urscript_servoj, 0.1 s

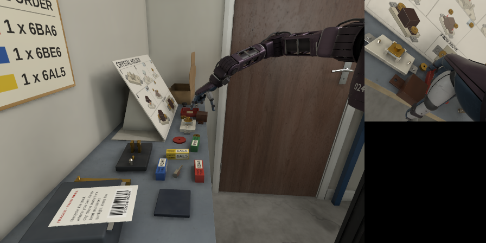R joints 92 76 -110 110 53 -49 57, 488 -338 54, 0 0 -100, 99 -11 0, 58, tips 12 -9 103, 13 87 104, 5 37 62, -9 34 55, -18 33 50. Torso joints 664. Base. Camera 511 456 310, 7 -93 -37, -100 -8 0
servoj([1.6110, 1.3347, -1.9130, 1.9250, 0.9178, -0.8474, 0.9926])
rq_move(70)
set_thumb([0.012, -0.009, 0.103])
set_index([0.013, 0.087, 0.104])
set_middle([0.005, 0.037, 0.062])
set_ring([-0.009, 0.034, 0.055])
set_little([-0.018, 0.033, 0.050])
set_torso([0.664])
set_base([0.000, 0.000, 0.0000])

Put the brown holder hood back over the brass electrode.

servoj([1.5841, 1.3292, -1.9190, 1.9142, 0.8900, -0.8231, 1.0126])
rq_move(110)
set_thumb([0.013, -0.001, 0.105])
set_index([0.012, 0.079, 0.105])
set_middle([0.005, 0.037, 0.063])
set_base([0.000, 0.000, -0.0001])
